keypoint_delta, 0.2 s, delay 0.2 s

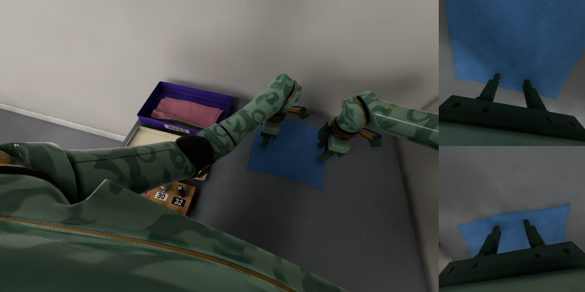R 346 551 310, 1 100 0, -28 1 -96, 50. L 162 551 369, -1 100 -1, -28 -1 -96, 50. Base. Camera 579, 0 86 52, 100 0 0

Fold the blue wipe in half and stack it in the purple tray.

R500514500500501500500501500 L500514499501501501501501501 B500500500
